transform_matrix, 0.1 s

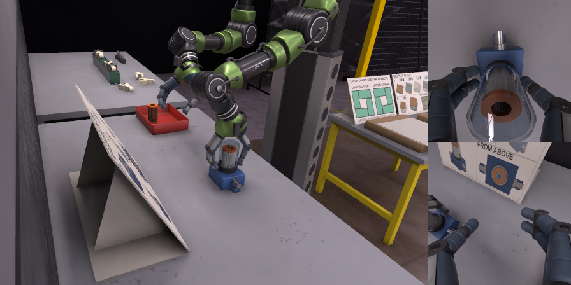R 550 -122 174, 66 14 -74, 21 -98 0, 65, tips 0 -42 146, 12 41 147, -12 41 147. L 550 92 64, 2 0 -100, -85 53 -1, 62, tips 0 40 145, 12 -38 147, -12 -39 147. Base. Camera 1246 554 523, -73 -54 -43, -62 78 7
right matrix: 0.723 0.210 0.659 0.550 0.154 -0.978 0.143 -0.122 0.674 -0.002 -0.739 0.174; gripper: 0.065; thumb: 0.000 -0.042 0.146; index: 0.012 0.041 0.147; middle: -0.012 0.041 0.147
left matrix: -0.528 -0.849 0.015 0.550 -0.849 0.528 0.003 0.092 -0.010 -0.011 -1.000 0.064; gripper: 0.062; thumb: 0.000 0.040 0.145; index: 0.012 -0.038 0.147; middle: -0.012 -0.039 0.147
base: 0.000 0.000 0.000

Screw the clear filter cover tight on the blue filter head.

right gripper: 0.066
left matrix: 0.097 -0.995 0.002 0.549 -0.995 -0.097 -0.004 0.093 0.004 -0.002 -1.000 0.065; thumb: 0.000 0.040 0.146
